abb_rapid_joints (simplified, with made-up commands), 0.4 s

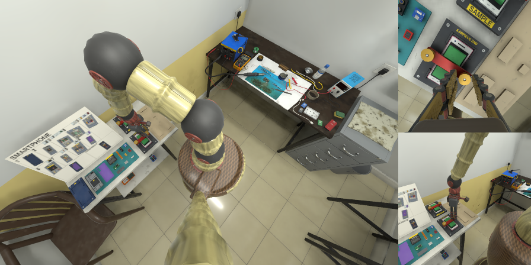R joints -4 10 43 103 0 24 -19, 483 35 886, 0 0 -100, 39 -92 0, 33. Torso joints 271. Camera 5 143 1736, 18 -32 -93, -87 -49 0
MoveAbsJ [-4.4,9.6,43.0,102.9,-0.1,24.1,-18.5], v10, fine, tool0;
g_MoveTo 33.3;
Set_torso [270.8];

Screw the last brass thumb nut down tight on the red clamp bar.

MoveAbsJ [-4.5,9.8,42.9,102.9,0.0,24.2,-74.3], v10, fine, tool0;
